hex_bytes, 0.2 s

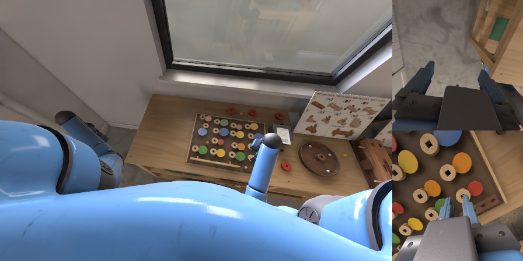R 354 747 264, 10 99 14, 84 0 -54, 23. L -605 733 339, 0 100 0, 99 0 -15, 94. Base. Camera 1650, 0 88 48, 100 0 0

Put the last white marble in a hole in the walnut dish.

800800800800800800C17800800800800800800000810839806
